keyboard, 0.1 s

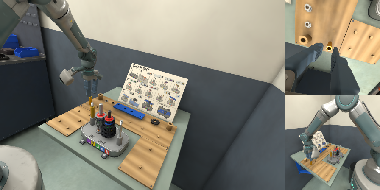R -272 419 732, 1 100 0, -45 0 -90, 28. Base. Camera 503, 7 45 89, 99 -16 0

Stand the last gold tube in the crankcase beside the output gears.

> f4
